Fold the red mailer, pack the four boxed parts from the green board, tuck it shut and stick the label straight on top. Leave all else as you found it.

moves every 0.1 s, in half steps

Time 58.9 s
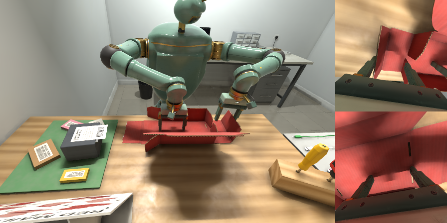C536 R511623383499600500400499493100e446549408 L570607388486599499401486494075e631549437

L445460495500500515500
L442462492499500512500
L440468493499500516500
L436476492498500520500
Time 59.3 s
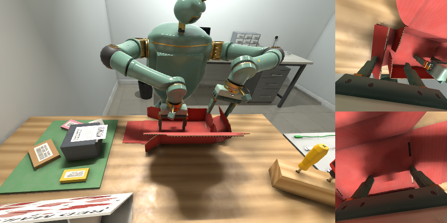C536 R511623383499600499400499493100e446549408 L557599387476597499403476494075e626546434

L438490493498500522500
L441502494498500520495
L452512495499500512500e485512487
L466518496e484506489
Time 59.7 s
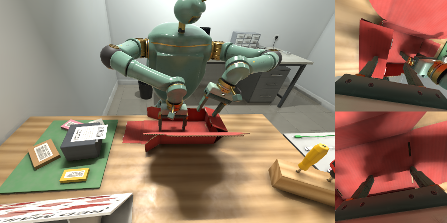C536 R511623383499600499400499493100e446549408 L545598386464593498407463494070e623549431

L484512498e493504496
L496506499501500502500
L501504498
hold
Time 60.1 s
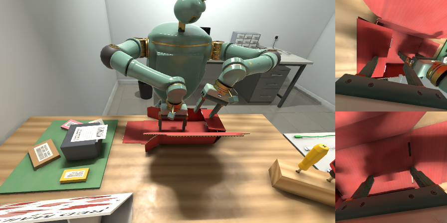C536 R511623383499600499400499493100e446549408 L543599386463593498407463494070e621549430

L501506498500500500479
L509510498501500498500
L517512499501500496473
L521512498500500492500
